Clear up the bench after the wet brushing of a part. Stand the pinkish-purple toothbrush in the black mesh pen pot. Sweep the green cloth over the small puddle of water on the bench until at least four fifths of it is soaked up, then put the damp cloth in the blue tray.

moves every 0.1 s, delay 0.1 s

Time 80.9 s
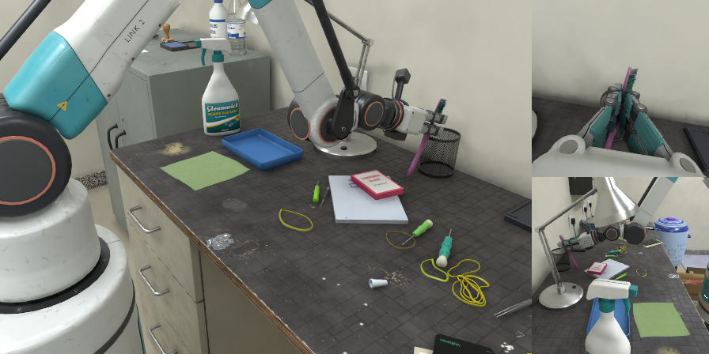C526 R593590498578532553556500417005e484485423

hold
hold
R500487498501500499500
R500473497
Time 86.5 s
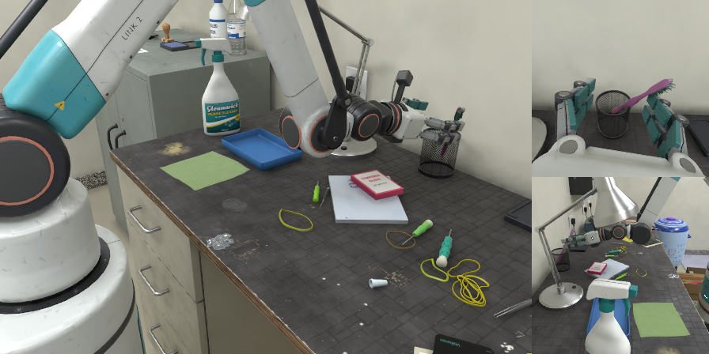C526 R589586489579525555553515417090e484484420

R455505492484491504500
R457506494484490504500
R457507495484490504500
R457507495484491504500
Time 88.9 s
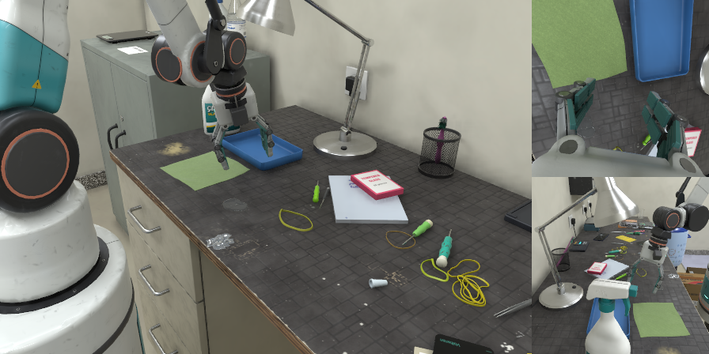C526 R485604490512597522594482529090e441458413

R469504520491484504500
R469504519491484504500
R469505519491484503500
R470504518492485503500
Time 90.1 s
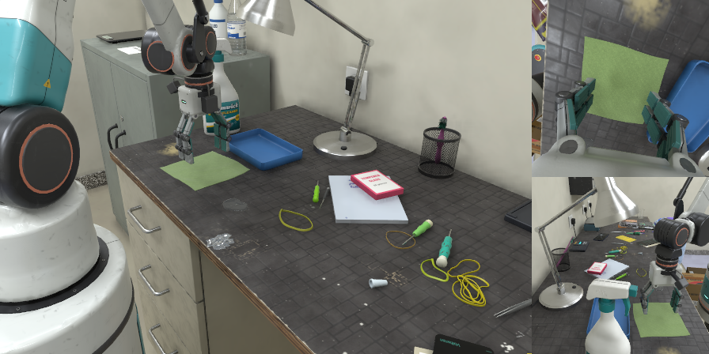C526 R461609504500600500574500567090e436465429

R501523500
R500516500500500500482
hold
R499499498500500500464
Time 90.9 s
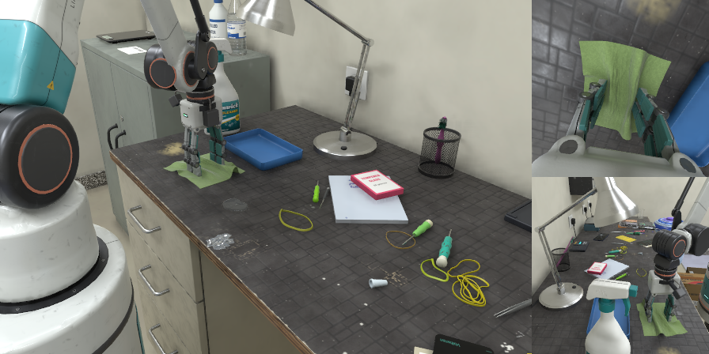C526 R461616504500600500574500567055e439469435

R500500499500500500490
R500501499500500500490
R500501499500500500490
R500502499500500500490
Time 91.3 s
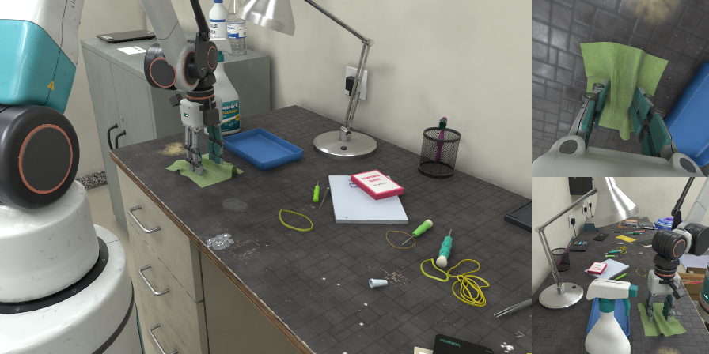C526 R461616504500600500574500567045e438469435

hold
R500502499500500500490
R500502499500500500490
R500502499500500500490
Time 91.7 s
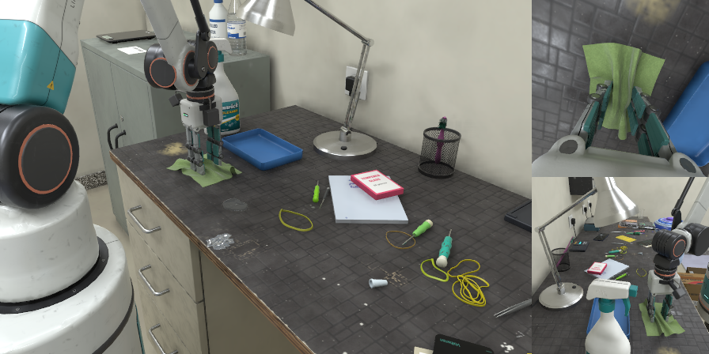C526 R461616504500600500574500567029e438469435

R500502499500500500490
R500502499500500500490
R499502499500500500490
R499502499500500500490
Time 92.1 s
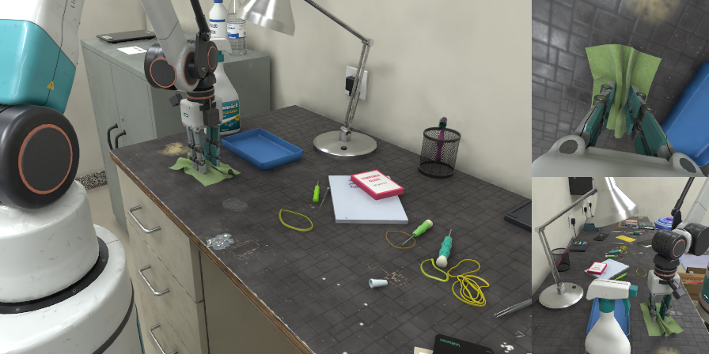C526 R461616504500600500574500567019e439469435

R500502499500500500492
R500502499500500500492
R500501499501500500495
R500501496501501500495
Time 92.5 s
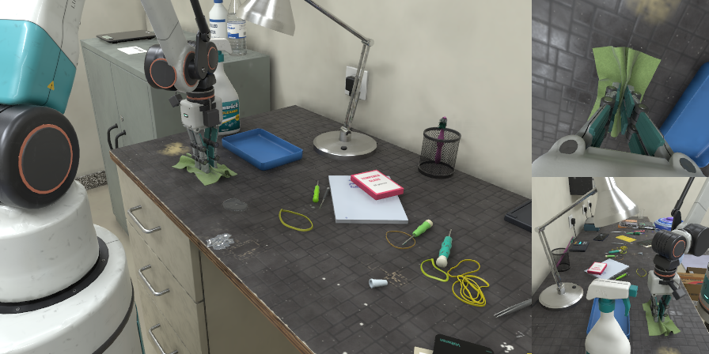C526 R461616504500600500574500567008e439469436

R501499486500502500500
R502499474500503500500
R504498464500504500500
R505498458500504500500
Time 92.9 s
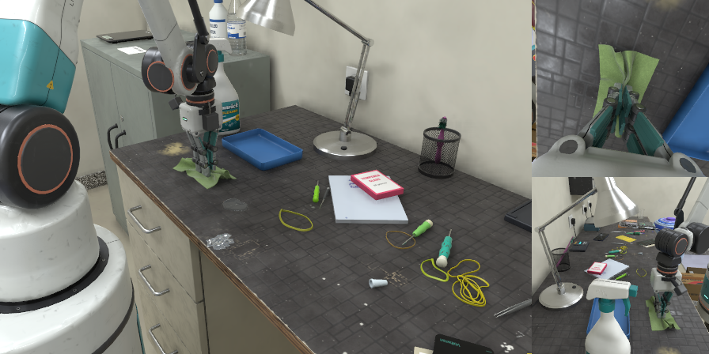C526 R462616495500600500577500564004e439466431

R506498457500504500500
R507497459500504500500
R509497464499503500500
R512498467
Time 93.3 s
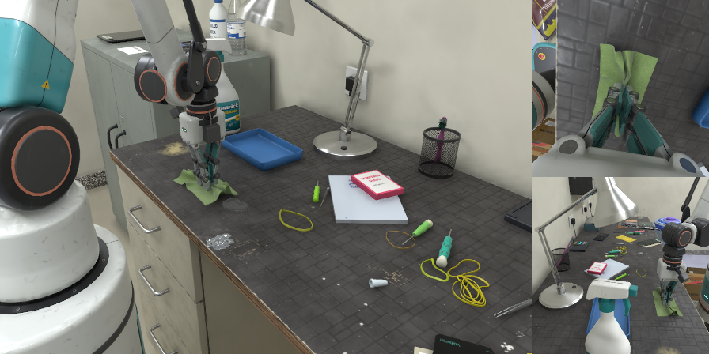C526 R466616477499600501580500559004e441463423

R514499472
R514499474500501499500
R514499475
R514498478
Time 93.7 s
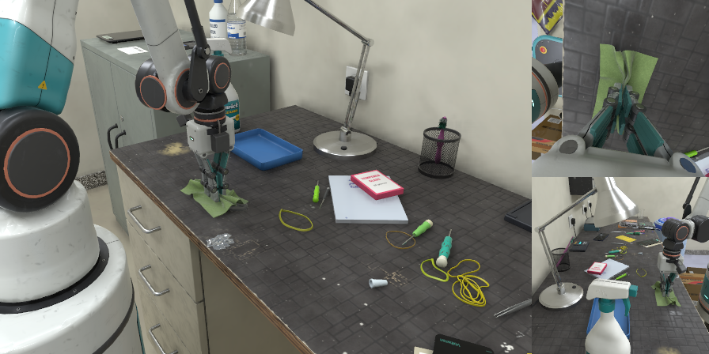C526 R471616467500600501581500559004e443462420

R517499486
R518499496
R517499505
R513499511
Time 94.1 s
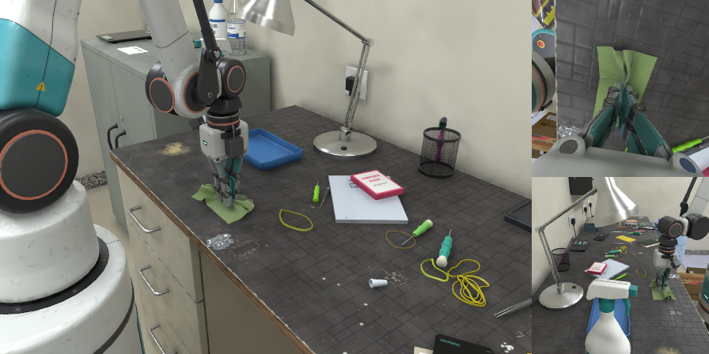C526 R479616463500600501581500559004e446461417

R506499517
R498498520
R491498522
R486499521
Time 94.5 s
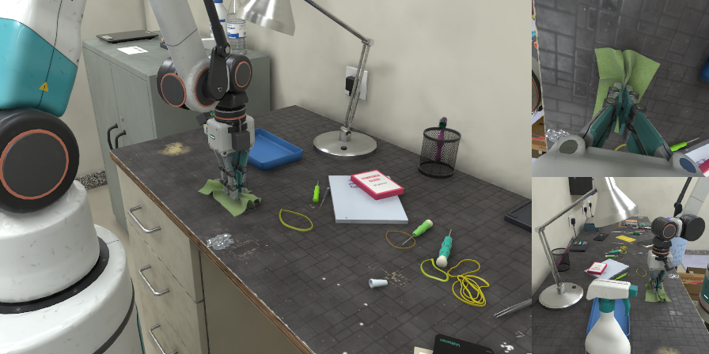C526 R480616473500600500581500559004e447463421

R484499521
R484498522
R483498525
R482499526
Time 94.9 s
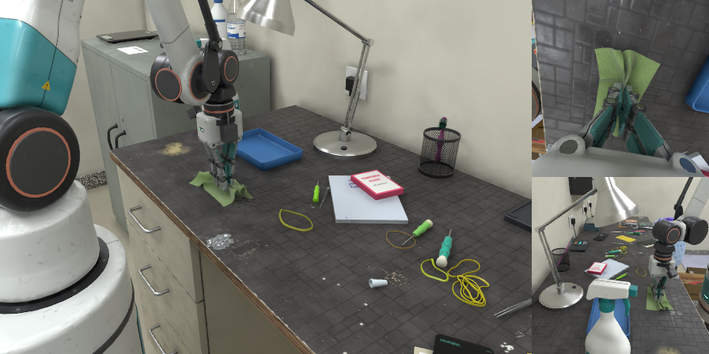C526 R473616481501600500581500559004e444464424

R483499525
R486499520
R492498511
hold
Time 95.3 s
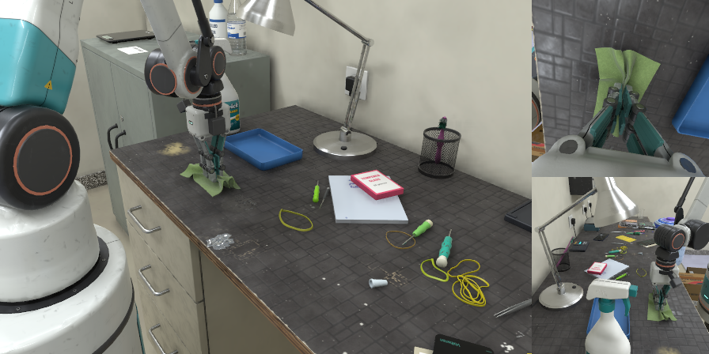C526 R466616492501600500581500559004e441466429

hold
hold
R500499499
R502499492
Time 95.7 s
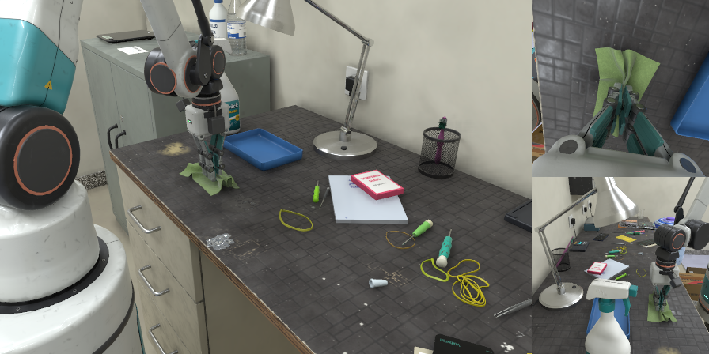C526 R466616492500600500581500559004e441466429

R505499480
R508499469
R510500463
R512500463
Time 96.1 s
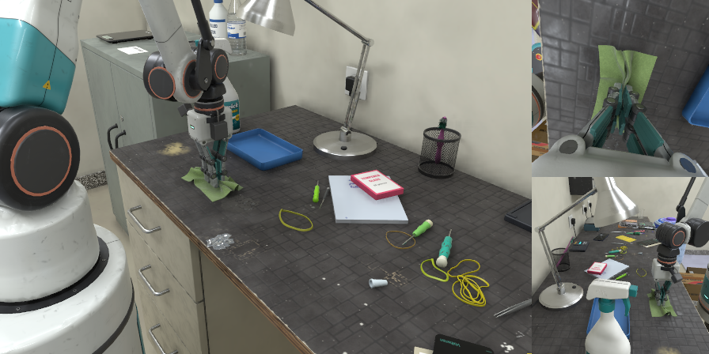C526 R469616482500600501581499559004e442464426

R514499468
R515499472
R515499475
R515499476
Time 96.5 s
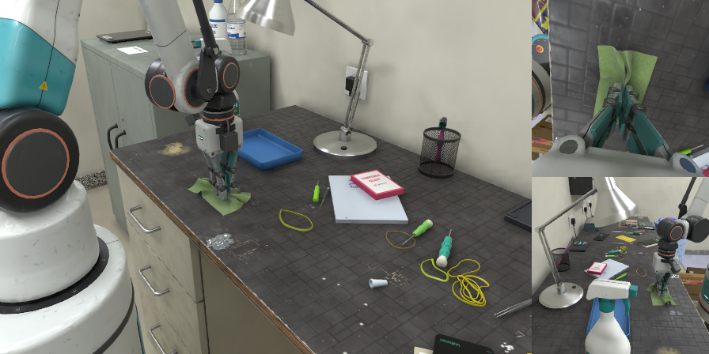C526 R476616469500600501581499559004e445462421

R515499477
R515499485
R515498498
R513499509
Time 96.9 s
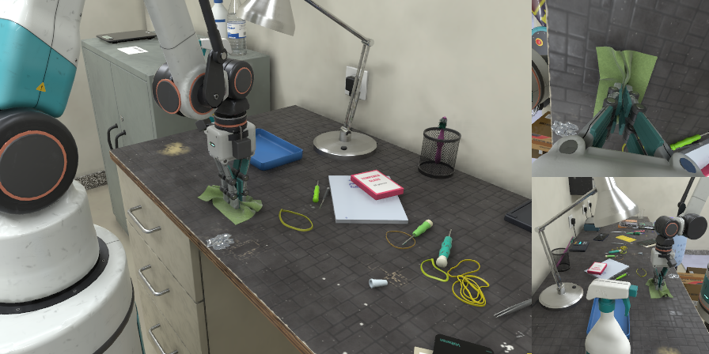C526 R483616463500600501581500559004e449462417

R511499515
R508499517
R505499519500500500500
R499498521
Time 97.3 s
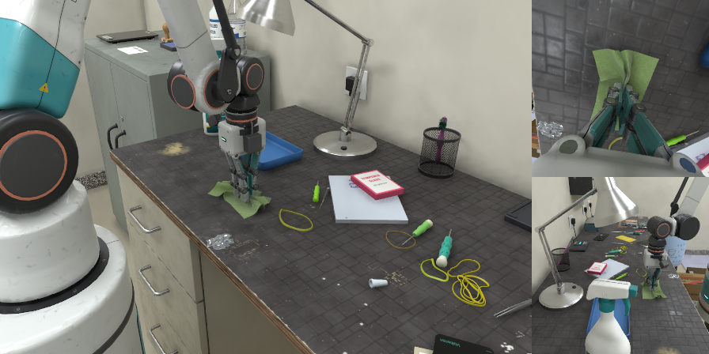C526 R487617469500600500581500559004e450464420

R492498522
R487499522
R485499522
R484499523
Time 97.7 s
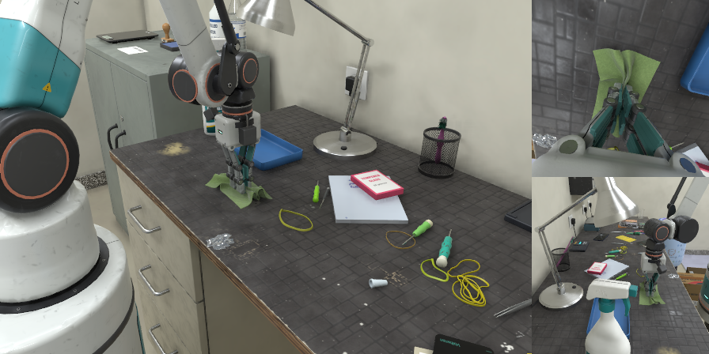C526 R483616479500600500581500559004e449465424

R482498526
R482498526
R483499524
R488499516
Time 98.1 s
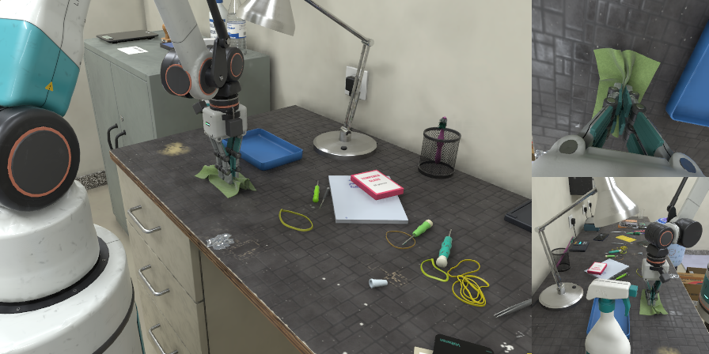C526 R475616491500600500581500559004e445467429

R495498506
hold
hold
R500499499
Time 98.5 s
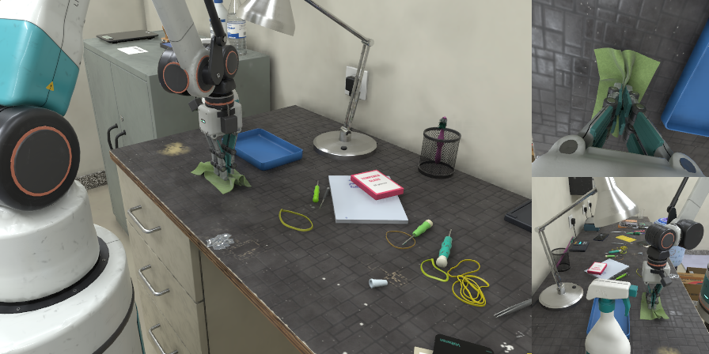C526 R473616494500600500581500559004e444467431

hold
R502494502502500498500
R505485507504500494500
R508475513507500490500
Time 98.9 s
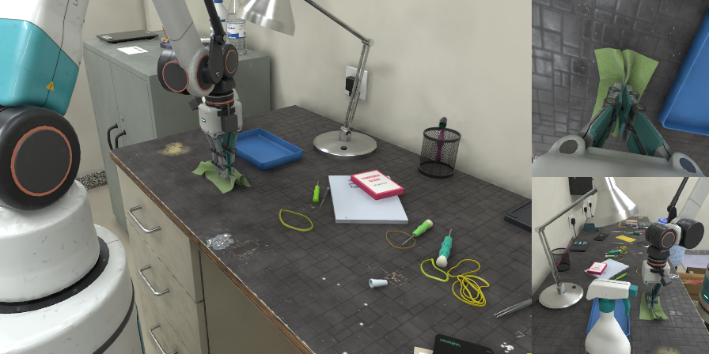C526 R474615495502600502581497559004e443467430

R511468518509500487500
R513468522511500485500
R515473525512500484500
R517481528512500484500
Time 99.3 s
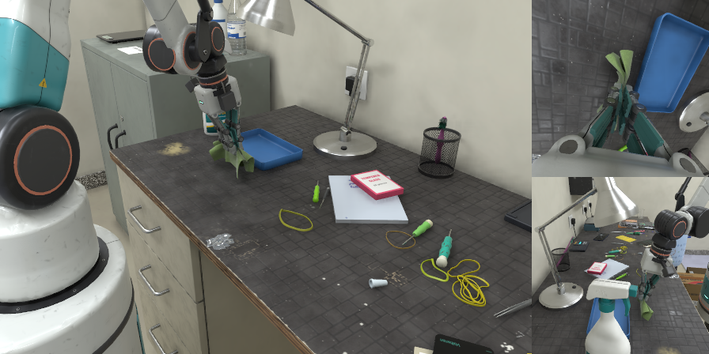C526 R479602504521596516578474556004e437461422

R519489532511500484500
R520497534511500484500
R520502535512500484500
R520509532510500487500
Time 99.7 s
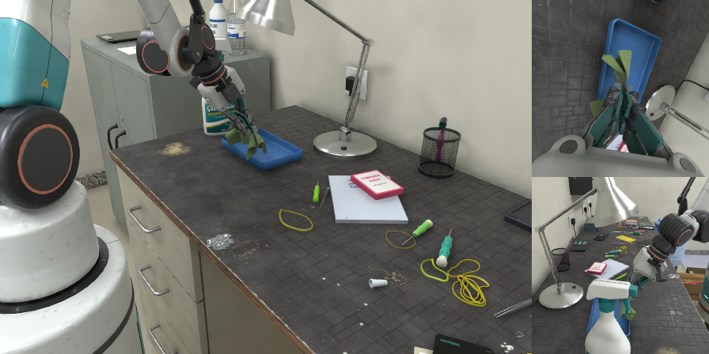C526 R487599518542585531569448550004e436463425

R517520526505500492500
R513525517501500498500
R508524508499500502500
R503516502498500503500
